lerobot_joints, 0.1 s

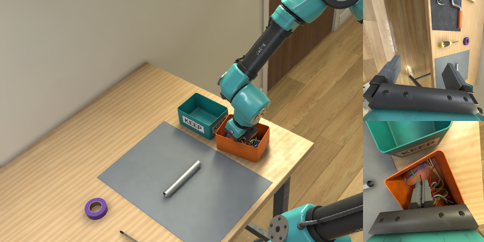R joints -8 49 94 120 -42 92, 645 -132 846, 27 -24 -93, -62 -79 2, 1. L joints 14 18 118 80 -9 124, 546 383 967, 65 8 -76, 60 -67 44, 94. Camera 502 836 1879, 22 -68 -70, -97 -20 -11
{"right_j1.pos": -8.3, "right_j2.pos": 48.6, "right_j3.pos": 94.3, "right_j4.pos": 119.7, "right_j5.pos": -41.6, "right_j6.pos": 91.6, "right_grip.pos": 1, "left_j1.pos": 14.2, "left_j2.pos": 17.6, "left_j3.pos": 117.9, "left_j4.pos": 80.3, "left_j5.pos": -9.5, "left_j6.pos": 123.8, "left_grip.pos": 100}

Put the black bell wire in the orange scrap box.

{"right_j1.pos": -5.2, "right_j2.pos": 49.9, "right_j3.pos": 91.8, "right_j4.pos": 131.1, "right_j5.pos": -40.6, "right_j6.pos": 79.9, "right_grip.pos": 0, "left_j1.pos": 14.2, "left_j2.pos": 17.6, "left_j3.pos": 117.9, "left_j4.pos": 80.3, "left_j5.pos": -9.5, "left_j6.pos": 123.8, "left_grip.pos": 100}
